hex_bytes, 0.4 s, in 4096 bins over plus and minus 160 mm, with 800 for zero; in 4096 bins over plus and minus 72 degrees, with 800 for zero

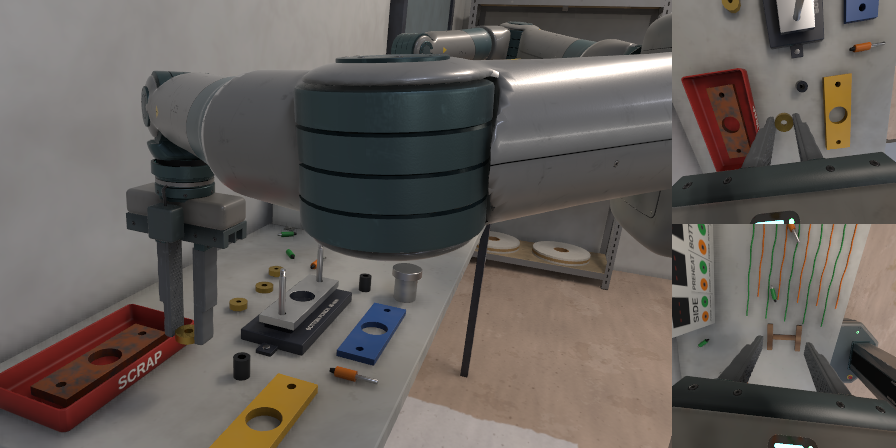R 159 227 1152, 0 100 0, 93 0 -37, 72. L -158 312 562, 0 100 0, 93 0 -37, 31. Base. Camera 1194, 2 29 96, 100 -6 0

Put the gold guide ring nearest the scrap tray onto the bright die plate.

800800800800800800708AAE8B55A6800800800FFD800800800
